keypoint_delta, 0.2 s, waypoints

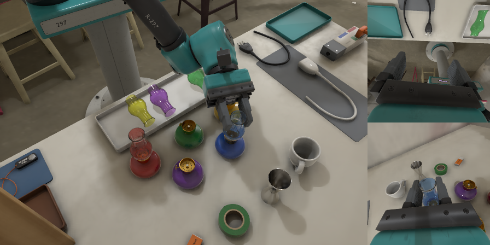R 93 478 340, 21 28 -94, -98 0 -22, 32. L 162 363 710, 0 100 0, -89 0 -46, 94. Camera 599, -3 82 58, 100 3 0

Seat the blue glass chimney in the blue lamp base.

R498510507470482488533482502
